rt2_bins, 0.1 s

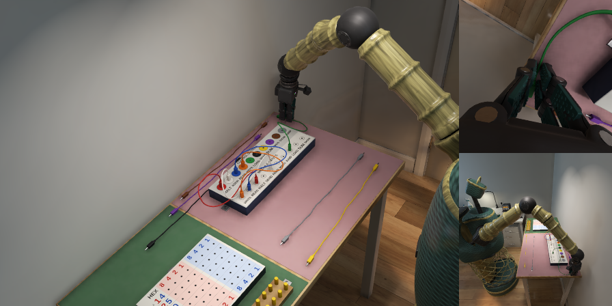R 782 -592 19, 7 0 -100, 1 100 0, 10. Base. Camera 189 974 1270, 37 -67 -65, -90 -42 -9

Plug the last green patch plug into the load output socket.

0 128 129 134 127 128 126 255 128 128 128
